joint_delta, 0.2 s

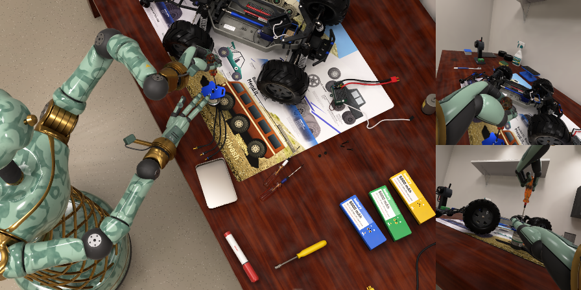R joints 88 -23 89 60 74 14 -131, 332 320 774, -21 70 -69, 58 65 48, 25, tips 46 87 63, 22 120 81, 4 129 85. L joints 148 54 64 96 -118 -115 158, 412 399 960, 76 35 -55, 50 -85 15, 0, tips 13 -35 103, 15 -41 103, 6 -39 51. Torso joints 420. Camera 682 -334 2443, -13 34 -93, 95 31 -2

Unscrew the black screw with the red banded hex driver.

R499497498495511500493498t500500500i500500500m498496505 L517423403436561501591500t504469481i504524484m500501502
